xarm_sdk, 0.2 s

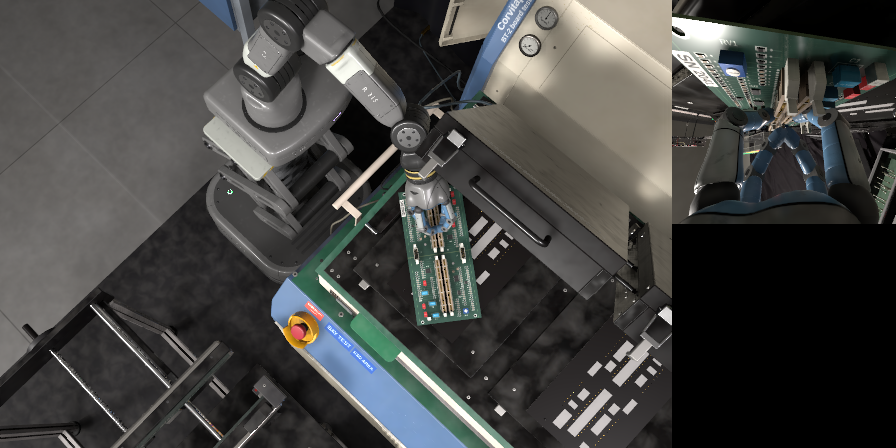R 492 -11 452, 61 -22 -76, 79 26 55, 14, tips 0 -21 122, 21 0 122, 0 6 115, -5 0 115. Camera 583 -391 1658, -19 20 -96, 73 69 0
arm.set_servo_cartesian([492.3, -11.1, 452.5, 143.9, 19.5, 94.4])
arm.set_gripper_position(91)
arm.move_thumb(0.0, -21.2, 122.5)
arm.move_index(20.9, 0.0, 122.5)
arm.move_middle(0.0, 5.8, 115.3)
arm.move_ring(-5.1, 0.0, 114.9)

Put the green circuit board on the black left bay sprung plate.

arm.set_servo_cartesian([491.8, -10.3, 447.4, 144.0, 19.6, 94.5])
arm.set_gripper_position(0)
arm.move_thumb(0.0, 0.9, 110.4)
arm.move_index(-10.1, -2.0, 101.5)
arm.move_middle(0.0, -7.2, 106.2)
arm.move_ring(6.7, 0.0, 106.9)
